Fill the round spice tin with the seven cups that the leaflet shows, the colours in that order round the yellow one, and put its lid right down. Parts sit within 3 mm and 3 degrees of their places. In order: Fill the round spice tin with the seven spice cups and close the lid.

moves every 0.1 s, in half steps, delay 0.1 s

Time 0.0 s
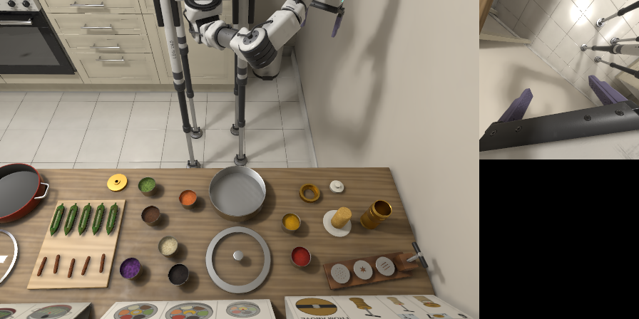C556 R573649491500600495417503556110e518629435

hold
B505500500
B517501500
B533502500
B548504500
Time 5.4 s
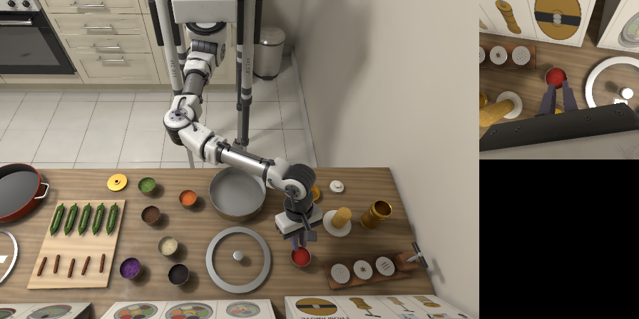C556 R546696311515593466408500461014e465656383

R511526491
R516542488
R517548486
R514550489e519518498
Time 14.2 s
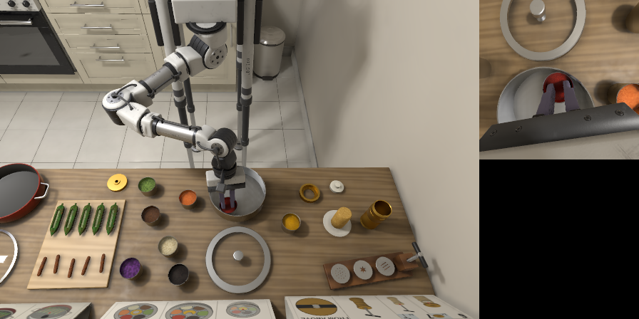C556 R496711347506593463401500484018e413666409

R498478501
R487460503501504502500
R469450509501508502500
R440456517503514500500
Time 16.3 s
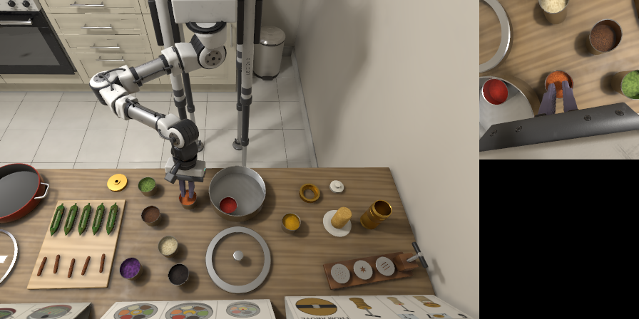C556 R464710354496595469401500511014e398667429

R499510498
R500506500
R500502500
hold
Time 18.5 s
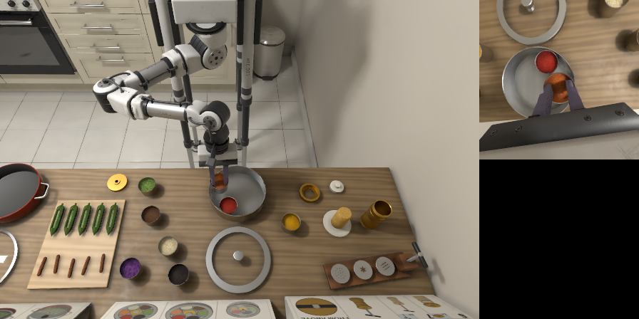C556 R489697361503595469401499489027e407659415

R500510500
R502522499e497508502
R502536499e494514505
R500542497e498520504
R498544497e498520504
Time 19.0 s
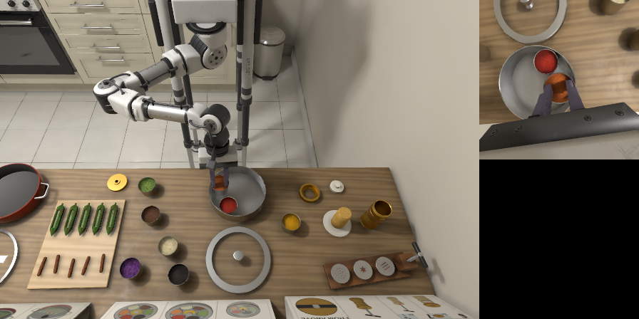C556 R489702361503595469401499489027e407662415

R498540497
R496532498
R498518497
R497510500
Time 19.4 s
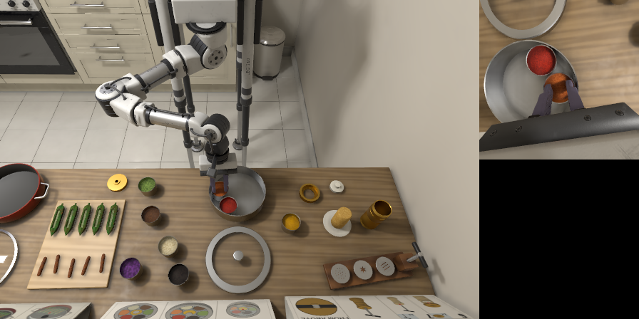C556 R489710360503595469401499489027e406665416

R499506498
hold
hold
hold
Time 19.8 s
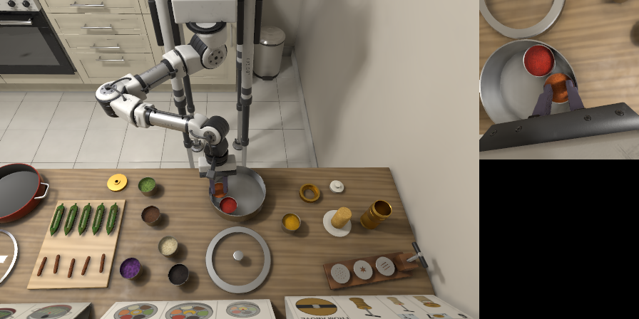C556 R488711360503595469401500489027e406665416

R500502500500500500490
R500502500500500500490
R500502500500500500490
hold
R500500500500498500490
R500498500500498500497
R500494500500500500500
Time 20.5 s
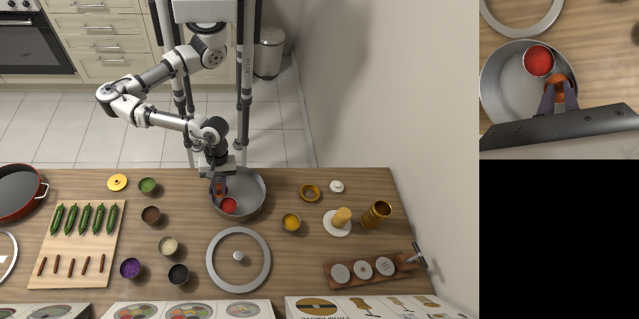C556 R488711360503595469401500488017e406665416

R500484500
R496468495
R489450486500502500500
R473448466498506501500
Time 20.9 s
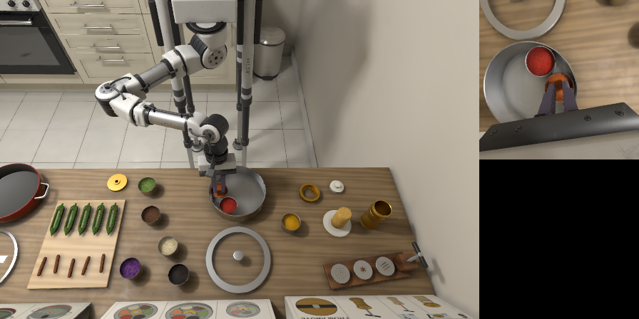C556 R488706360503595469401500489014e406662416

R451462442497510500500
R437480425497514500500
R432490418497516500500
R432496418497516500500
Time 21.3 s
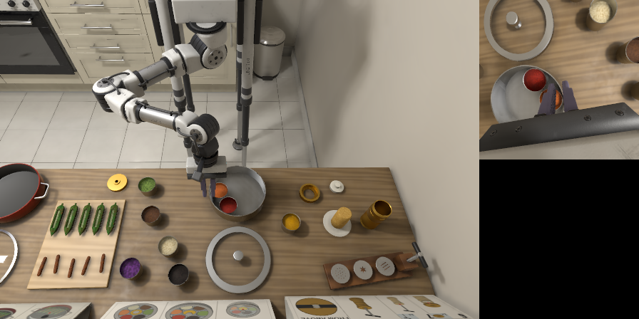C556 R478699348501595467400500496014e405660417

R431500420497516500500e500496500
R431504420497516500500e505492493
R434504420496516501500
R440508425497512502500
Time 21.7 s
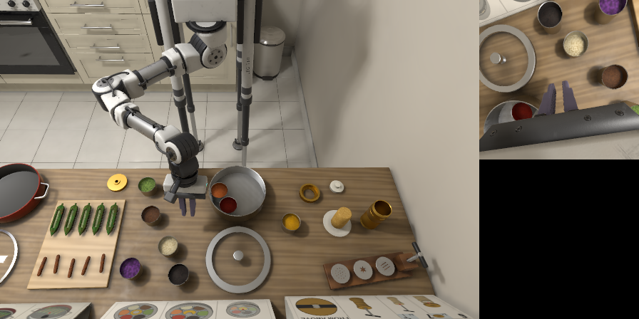C556 R464699332498594466400500507014e406660416

R449510436498510501500
R461516454498508501500
R476516473
R490512487
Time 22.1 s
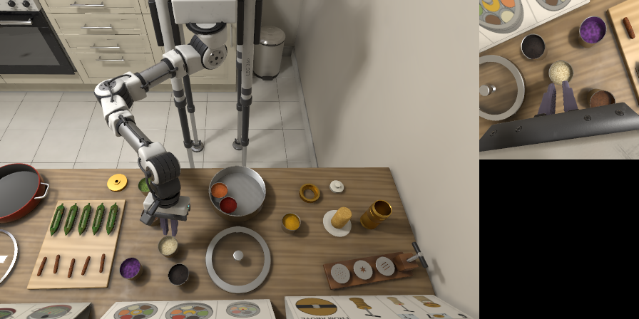C556 R454702320495594465401500514014e408661413

R496506495
hold
hold
hold
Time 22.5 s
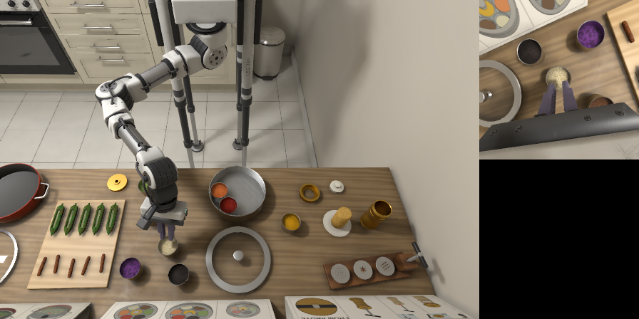C556 R453703319495593465401500514014e408661413

R499510493
R500522484
R501534482
R499536483
R498530488
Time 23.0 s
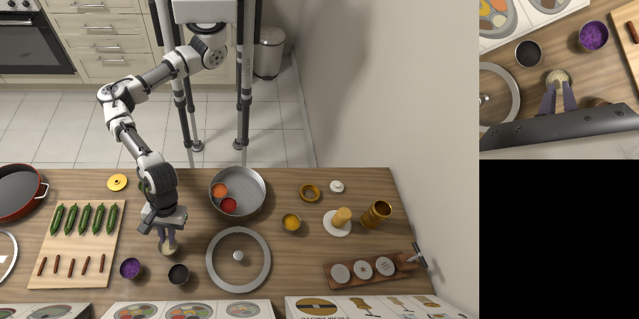C556 R453707316495594465401500514014e410664412

R501520494499500498517
R500510497
R499504498
R500502500
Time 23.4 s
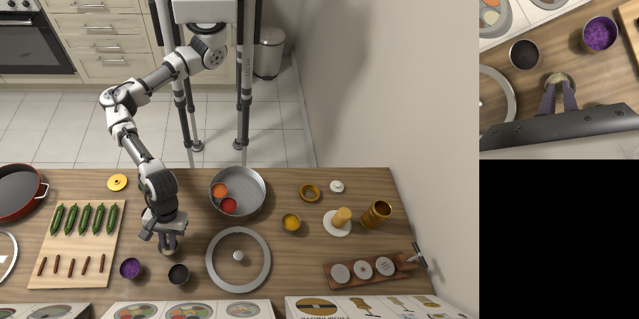C556 R453711315495593465401500514026e410666412

hold
hold
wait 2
R500490500
R500474500
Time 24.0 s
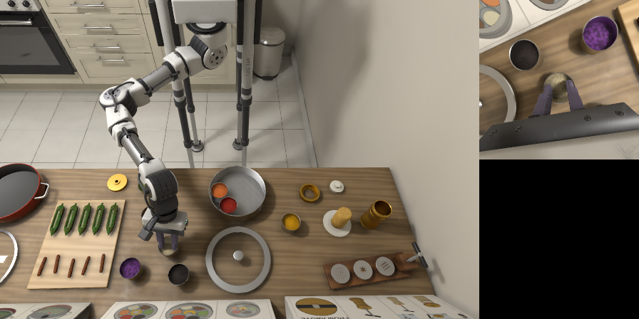C556 R453711315495593464401501514027e410666412

R500446500e502464493
R505428506501498502500
R520422528500494500500
R540430553500490500500
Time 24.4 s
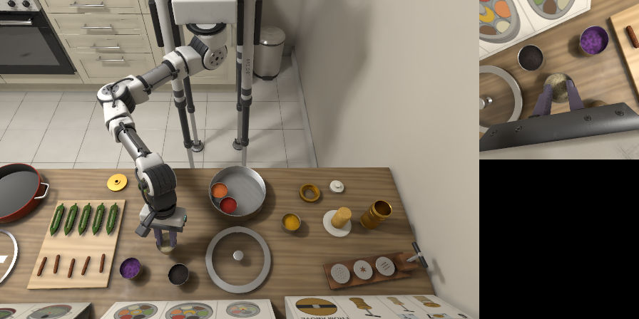C556 R454700316495593465401500513027e410659412

R553452573500488500500
R562474581500486500500e482486519
R564490587502486499500
R565496589502484499500
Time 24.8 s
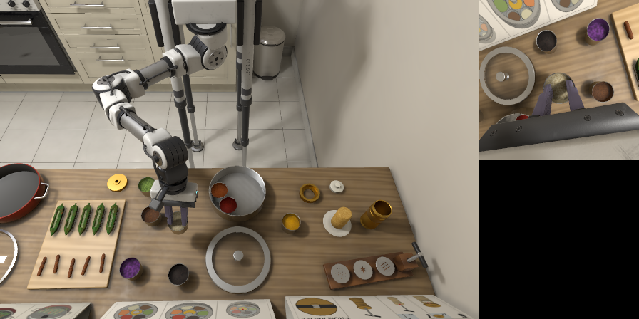C556 R465691330498593464400500504027e406655416

R567502590502484499500
R568502589500484500500e493502508
R567500590500484500500e497496505
R567500590502484499500e500496500
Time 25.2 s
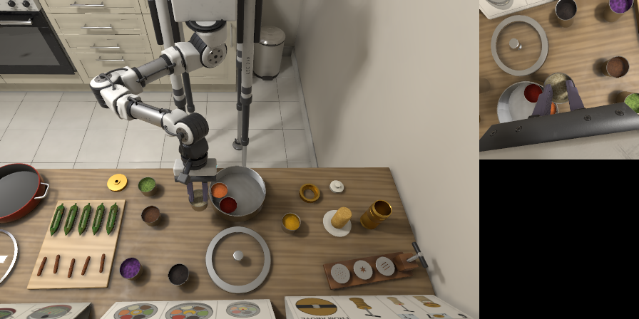C556 R478691348502593464400500494028e404656418

R565504589502484499500e502500496
R566508586502486499500
R557514578500488500500
R547518562500492500500
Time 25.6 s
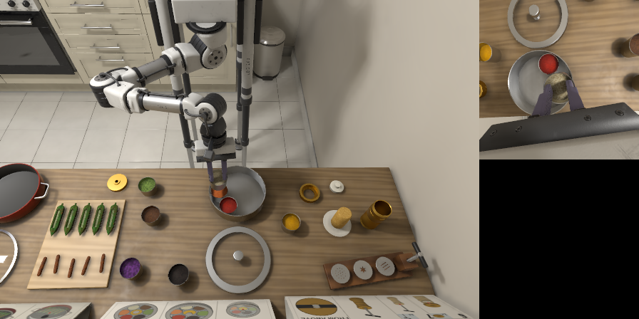C556 R492692366506593465401500483028e406656416

R530520540502494499500
R516520520
R506512508
hold
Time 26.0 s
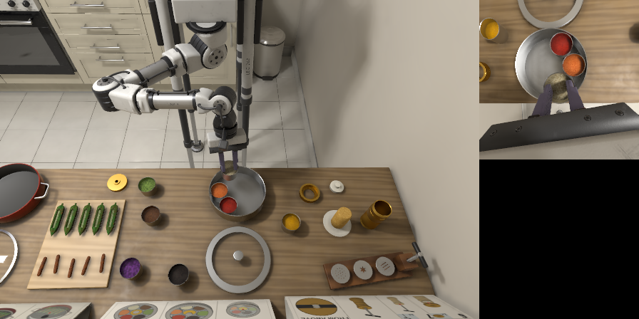C556 R497696373507594465402500480028e407658414

R500500500
hold
hold
R498510501
R497522502
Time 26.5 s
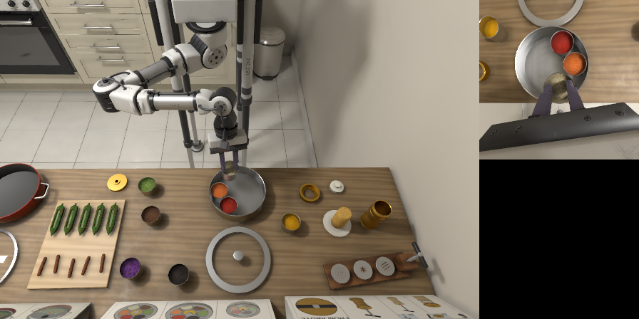C556 R497697373508594466402500480028e407658414

R498538501
R498546501
R497548500
R494542502
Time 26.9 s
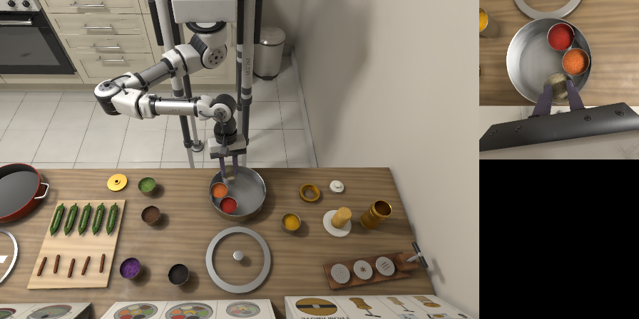C556 R497706373508594466402501480028e406663416

R493530501
R496520501
R497510500
R500506500
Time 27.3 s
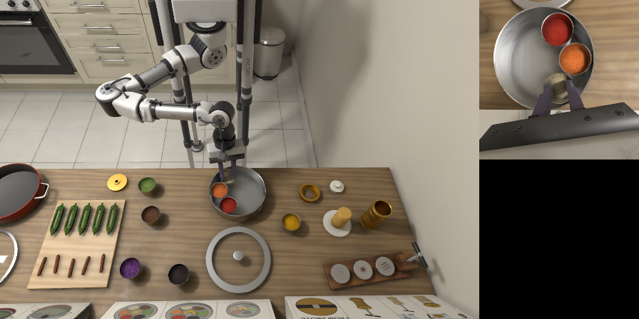C556 R496711373508594466402501480028e405666417

hold
R500502500
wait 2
R500502500500500500490
R500502500500500500490
R500502500500500500490e502490499
Re502492499
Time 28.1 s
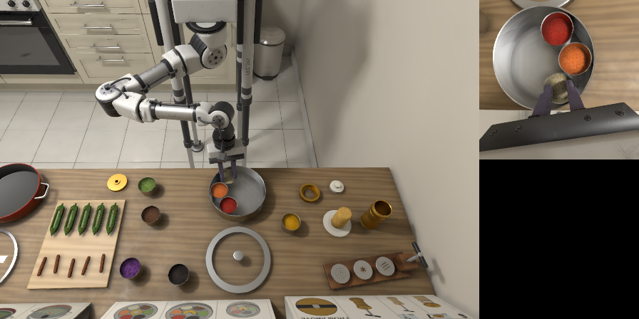C556 R495711373508593465402501480028e405666417

hold
R500500500500500500496
R500494500
R500484500
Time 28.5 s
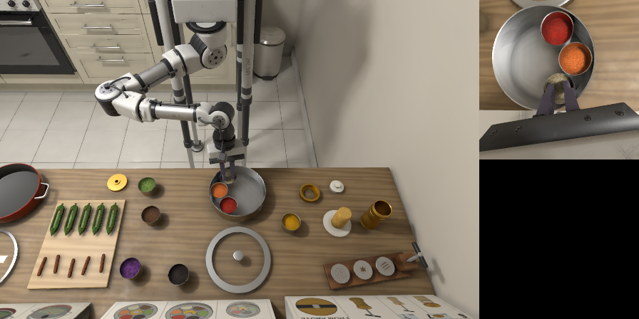C556 R496711373508593465402501480018e405665417

R492466496
R481450489501504502500
R460448478501510502500
R433460464500516500500
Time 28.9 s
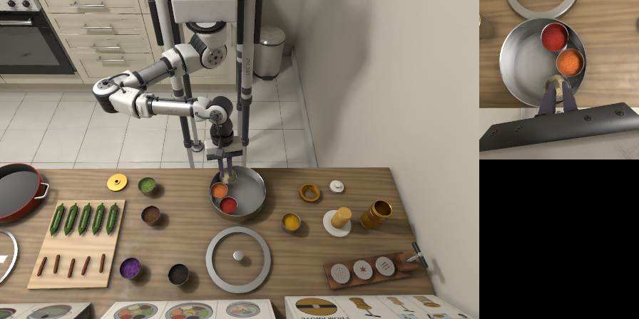C556 R492702371506594466401500483014e404661419

R413478454500520500500
R406490449500522500500
R406498449501524502500
R405500448501526502500e479492535
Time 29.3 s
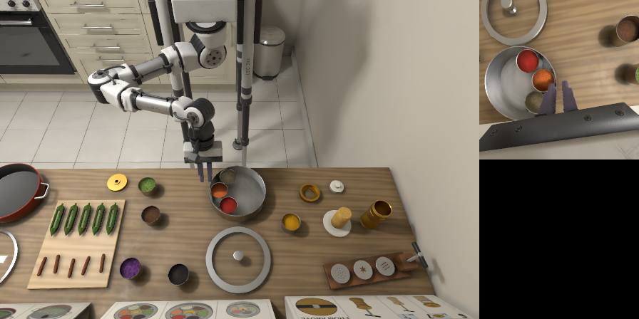C556 R474699362501594465400500498014e398661428

R405500448501526502500
R406500449501526502500
R407498451500524500500
R406504452500524500500
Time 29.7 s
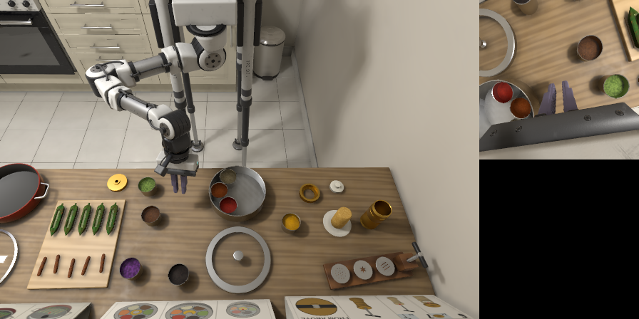C556 R455699352495594467401500516014e395660433

R413508454500520500500
R425514460501516502500e498500507
R446516471500512503500e498496504
R469516484e498498504
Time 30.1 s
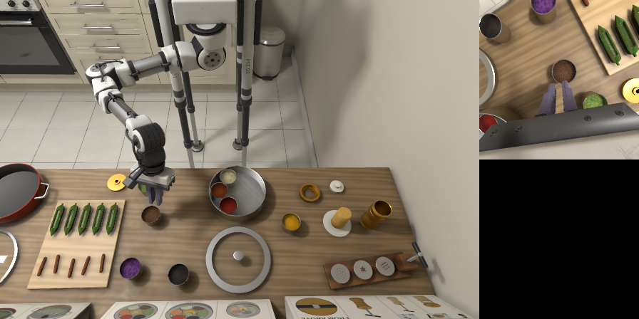C556 R439701344491594468404500527014e394660435

R487516493e498508504
R495506497500502500500e500504500
hold
hold
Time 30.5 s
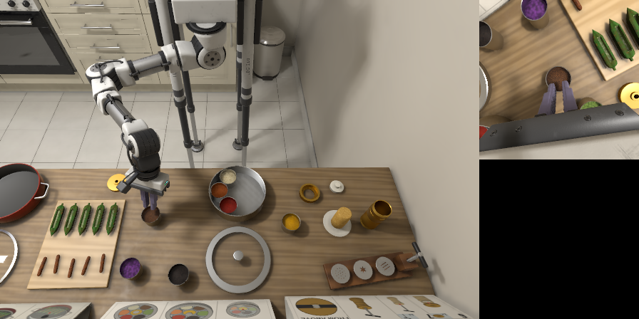C556 R437703343490594468404500529014e394662435

R500498500
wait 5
R498510494
R497522487
R496532482
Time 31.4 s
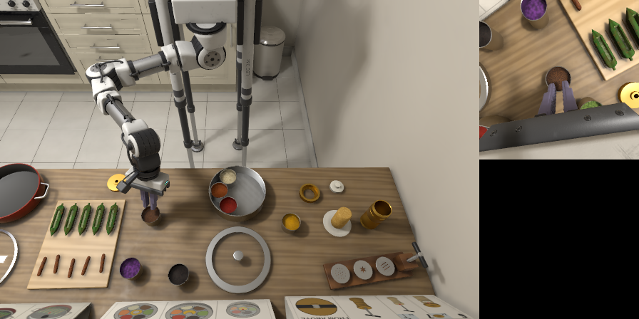C556 R437704342490594468404499529014e394662434

R498534484
R498530488
R499520493500500500517
R500510497
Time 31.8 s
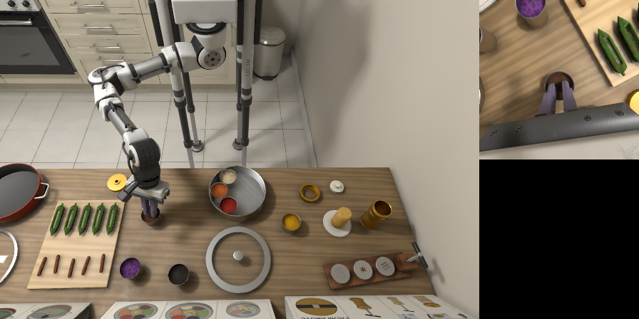C556 R436710339490594468404500529014e395665433

R500506500
hold
hold
hold
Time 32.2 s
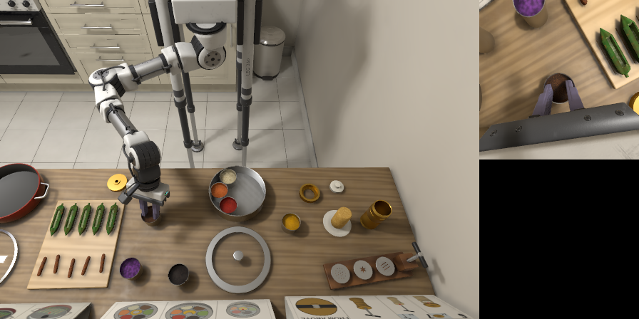C556 R436711339490594468404500529027e395666433

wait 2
R500488500
R501470502500498500500
R504438502
R513418507500494500500
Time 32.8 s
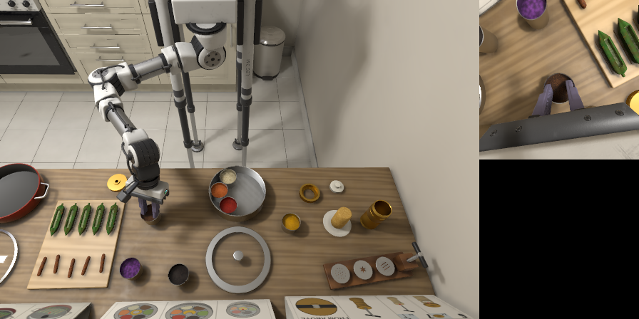C556 R437705339490594468404500528027e395663433

R543418519500488500500e503454490
R575436533500482500500
R596460544500478500500
R604480547500476500500e513490477
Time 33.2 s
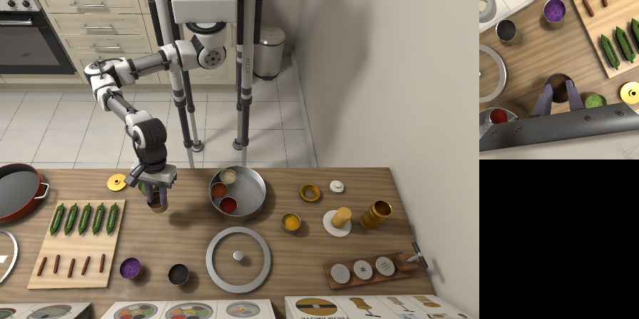C556 R450692345494594467402500517027e396656431

R608494549500474500500e516494472
R609498551500472500500e518492471
R609502551500470500500e521496465
R608500549502472499500e528498458
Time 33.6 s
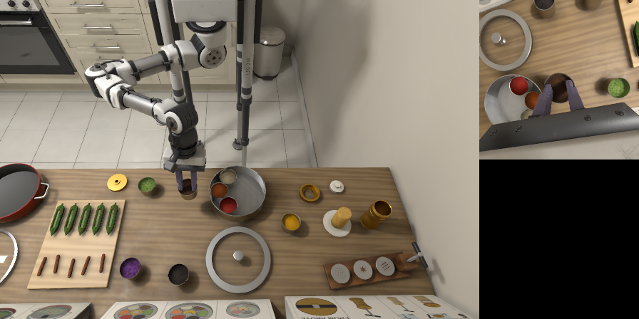C556 R472692355500594466400499498027e400655425

R610496548502472499500e531494452
R609502551502472499500e540492448
R609504551500474500500
R607506551500476500500
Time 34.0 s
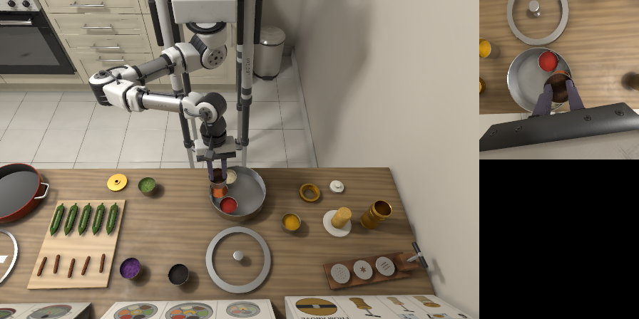C556 R494692365506594467402499479027e407653414

R597514545500480500500
R580520536502484499500
R553522525500490497500
R528520513499494498500
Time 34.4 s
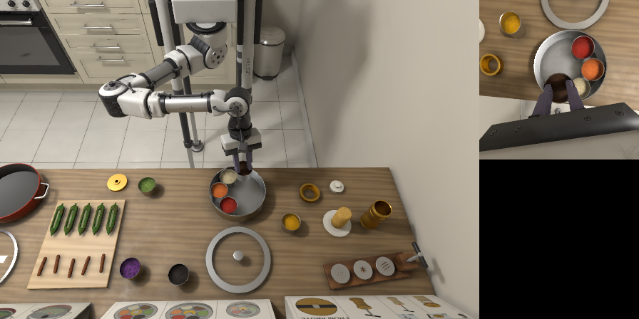C556 R510695372510594468405499468027e417654404

R509514505
R504506502500498500500
hold
hold
hold
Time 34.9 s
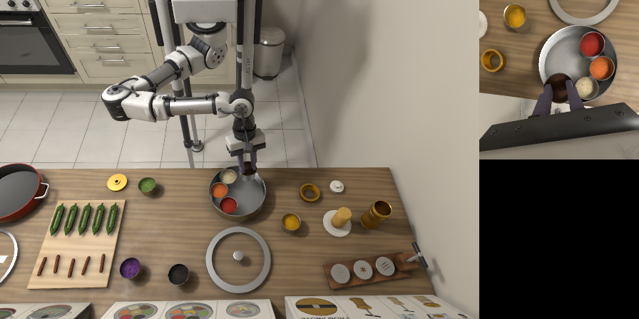C556 R512697373511594468406499467027e418655404

R499510498e497498502
R498522497
R496536498
R497542500
R498544504
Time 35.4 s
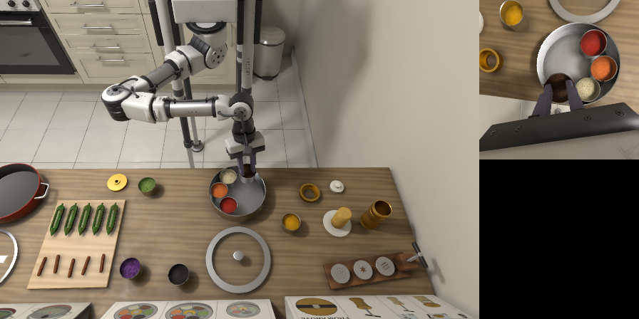C556 R511702373511594468406499467027e417658404

R497538505
R497530505
R497520505
R500512503
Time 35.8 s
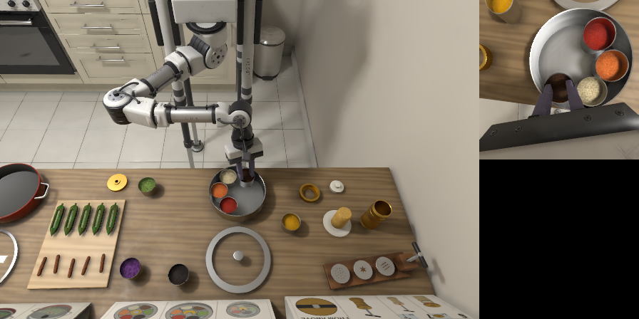C556 R511709373511594468406499467027e416662405

hold
R500502500
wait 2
R500502500500500500490
R500502500500500500490
R500502500500500500490
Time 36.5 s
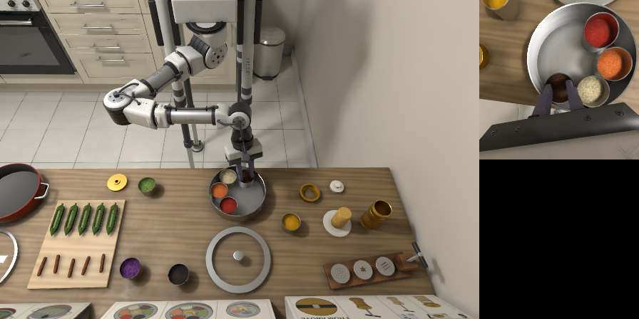C556 R510710374511594468406500467027e416662405

hold
R500502500500500500490
R500500500500500500497
R500492500
R500480500
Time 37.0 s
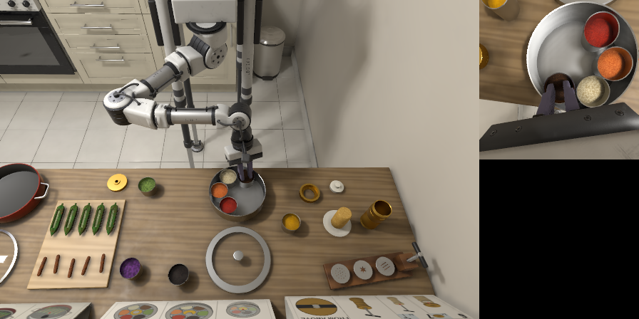C556 R510711374511594468406500467017e416662405

R492464499500502500500
R479446499500506500500
R451444496500514500500
R420462492500520500500e448482554
